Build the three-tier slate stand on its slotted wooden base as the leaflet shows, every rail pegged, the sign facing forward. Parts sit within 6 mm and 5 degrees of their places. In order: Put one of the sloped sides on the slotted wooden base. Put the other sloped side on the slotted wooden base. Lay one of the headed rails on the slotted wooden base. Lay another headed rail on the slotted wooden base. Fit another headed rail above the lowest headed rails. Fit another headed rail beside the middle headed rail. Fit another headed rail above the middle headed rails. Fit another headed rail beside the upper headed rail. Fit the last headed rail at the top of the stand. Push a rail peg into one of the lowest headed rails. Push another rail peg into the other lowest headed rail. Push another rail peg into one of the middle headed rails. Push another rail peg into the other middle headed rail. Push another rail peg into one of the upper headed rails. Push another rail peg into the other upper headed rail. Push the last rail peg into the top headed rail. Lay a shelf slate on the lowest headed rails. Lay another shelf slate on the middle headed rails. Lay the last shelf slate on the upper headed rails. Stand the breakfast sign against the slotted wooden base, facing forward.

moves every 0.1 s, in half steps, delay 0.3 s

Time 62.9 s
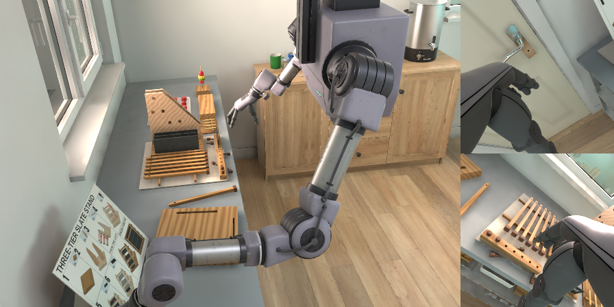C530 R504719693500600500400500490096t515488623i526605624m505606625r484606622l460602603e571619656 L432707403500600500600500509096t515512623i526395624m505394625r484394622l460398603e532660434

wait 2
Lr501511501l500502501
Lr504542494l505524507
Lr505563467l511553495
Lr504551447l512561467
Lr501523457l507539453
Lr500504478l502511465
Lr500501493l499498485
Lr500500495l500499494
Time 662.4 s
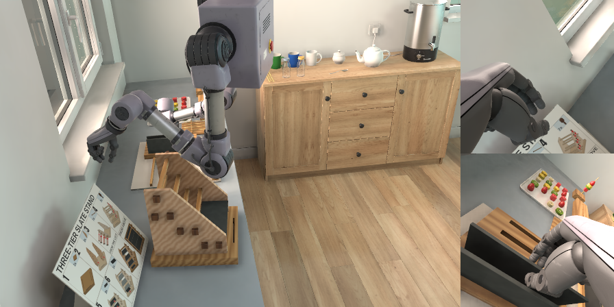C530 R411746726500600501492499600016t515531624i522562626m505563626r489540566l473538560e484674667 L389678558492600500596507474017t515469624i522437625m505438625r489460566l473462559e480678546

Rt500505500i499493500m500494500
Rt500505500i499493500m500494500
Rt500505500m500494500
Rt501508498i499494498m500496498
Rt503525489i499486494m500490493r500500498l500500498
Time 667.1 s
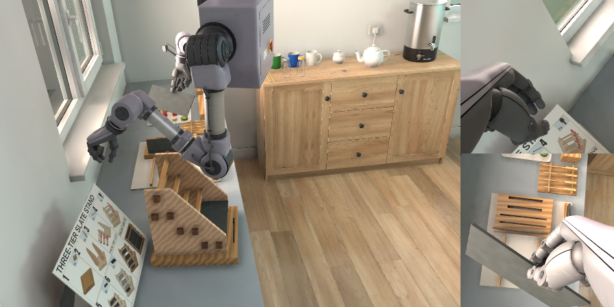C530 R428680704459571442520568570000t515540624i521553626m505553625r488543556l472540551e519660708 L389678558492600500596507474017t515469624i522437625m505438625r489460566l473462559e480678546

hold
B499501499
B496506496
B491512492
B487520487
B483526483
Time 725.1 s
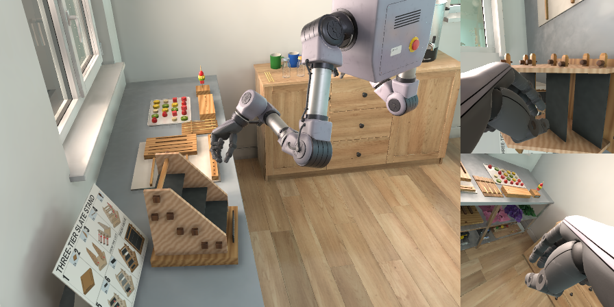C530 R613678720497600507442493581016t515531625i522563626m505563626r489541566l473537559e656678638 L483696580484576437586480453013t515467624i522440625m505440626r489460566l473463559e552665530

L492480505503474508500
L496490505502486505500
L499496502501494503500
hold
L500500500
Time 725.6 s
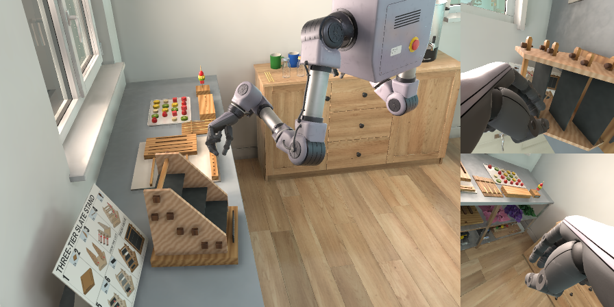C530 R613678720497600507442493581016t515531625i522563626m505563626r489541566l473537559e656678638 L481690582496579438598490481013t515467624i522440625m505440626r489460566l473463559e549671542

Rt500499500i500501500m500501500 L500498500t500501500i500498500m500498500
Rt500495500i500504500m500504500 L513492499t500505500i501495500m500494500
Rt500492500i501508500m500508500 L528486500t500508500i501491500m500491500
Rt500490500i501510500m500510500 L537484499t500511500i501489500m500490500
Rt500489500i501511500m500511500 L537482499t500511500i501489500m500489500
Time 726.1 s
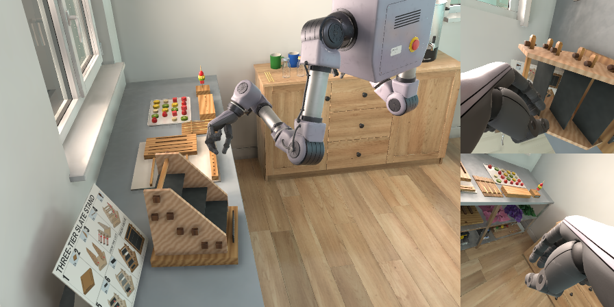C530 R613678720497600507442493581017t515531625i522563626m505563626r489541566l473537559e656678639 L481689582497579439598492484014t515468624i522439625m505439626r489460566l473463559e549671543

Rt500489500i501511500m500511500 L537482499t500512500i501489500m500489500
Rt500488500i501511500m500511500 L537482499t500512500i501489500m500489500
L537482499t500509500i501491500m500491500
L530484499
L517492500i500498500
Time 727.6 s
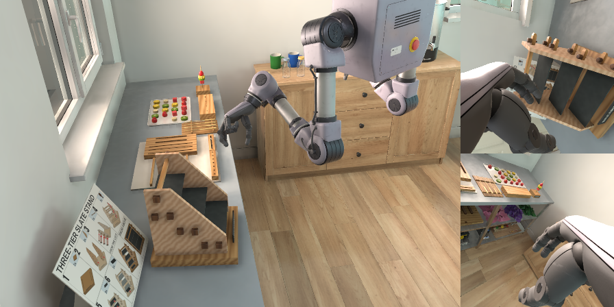C530 R613678720497600507442493581060t515509625i524584626m505584626r489541566l473537559e656678639 L496682582497579439598492484060t515491624i524416625m505415626r489460566l473463559e566675550

hold
hold
hold
hold
hold
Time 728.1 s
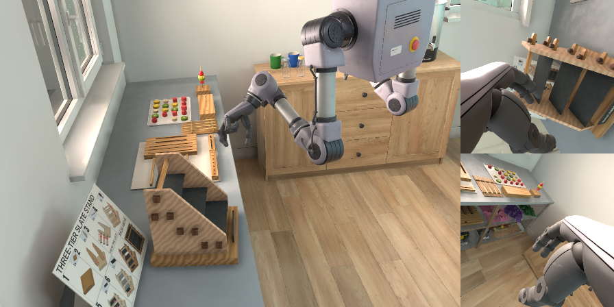C530 R613678720497600507442493581060t515509625i524584626m505584626r489541566l473537559e656678639 L496682582497579439598492484060t515491624i524416625m505415626r489460566l473463559e566675550

done
